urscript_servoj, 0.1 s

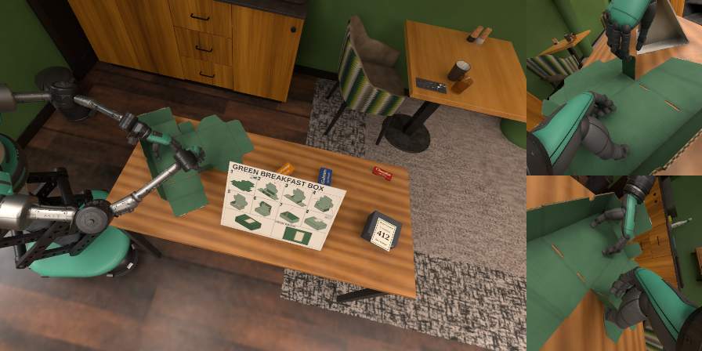R joints 80 32 -40 54 78 -83 -89, 697 -262 90, 37 -12 -92, 1 99 -13, 27, tips 15 26 124, 21 68 125, 4 68 125, -12 68 122, -28 69 109. L joints 76 14 -72 80 44 -55 53, 607 -113 20, -4 -31 -95, -95 30 -6, 70, tips 15 -4 124, 21 -89 126, 4 -90 125, -12 -89 121, -28 -92 108. Torso joints 168. Base. Camera 566 -849 1065, 31 38 -87, 86 -51 9
servoj([1.3885, 0.5613, -0.6924, 0.9444, 1.3666, -1.4415, -1.5477]) # right
rq_move(184) # right
set_thumb([0.015, 0.026, 0.124]) # right
set_index([0.021, 0.068, 0.125]) # right
set_middle([0.004, 0.068, 0.125]) # right
set_ring([-0.012, 0.068, 0.122]) # right
set_little([-0.028, 0.069, 0.109]) # right
servoj([1.3289, 0.2458, -1.2555, 1.3957, 0.7748, -0.9637, 0.9317]) # left
rq_move(69) # left
set_thumb([0.015, -0.004, 0.124]) # left
set_index([0.021, -0.089, 0.126]) # left
set_middle([0.004, -0.090, 0.125]) # left
set_ring([-0.012, -0.089, 0.121]) # left
set_little([-0.028, -0.092, 0.108]) # left
set_torso([0.168])
set_base([0.000, 0.000, 0.0000])

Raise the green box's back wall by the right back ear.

servoj([1.3900, 0.5266, -0.6972, 0.8624, 1.3562, -1.4104, -1.6022]) # right
rq_move(202) # right
set_thumb([0.015, 0.030, 0.124]) # right
set_index([0.021, 0.064, 0.125]) # right
set_middle([0.004, 0.064, 0.125]) # right
set_ring([-0.012, 0.063, 0.122]) # right
set_little([-0.027, 0.064, 0.109]) # right
servoj([1.3158, 0.2412, -1.2630, 1.3788, 0.7716, -0.9469, 0.9287]) # left
set_thumb([0.015, -0.004, 0.125]) # left
set_ring([-0.013, -0.093, 0.122]) # left
set_base([0.000, 0.000, -0.0001])
